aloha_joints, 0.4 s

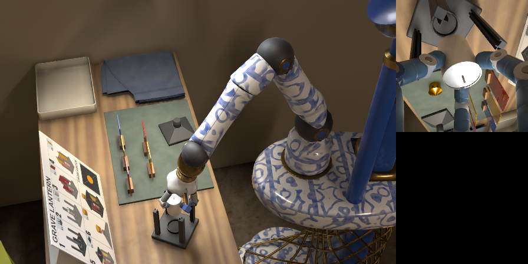R joints -19 22 11 117 -31 36 76, 478 155 980, 26 -13 -96, 88 -37 29, 39, tips 0 -29 146, 22 13 146, -25 14 146. Torso joints 577. Base. Camera 426 1212 2384, -1 -69 -73, -100 3 -1
[-0.326, 0.376, 0.188, 2.040, -0.539, 0.626, 1.321, 0.28, 0.000, -0.029, 0.146, 0.022, 0.013, 0.146, -0.025, 0.014, 0.146, 0.577, 0.000, 0.000, 0.000]

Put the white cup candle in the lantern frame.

[-0.417, 0.524, 0.083, 2.076, -0.667, 0.453, 1.478, 0.17, 0.000, -0.015, 0.142, 0.007, 0.004, 0.139, -0.007, 0.003, 0.139, 0.577, 0.000, 0.000, 0.000]
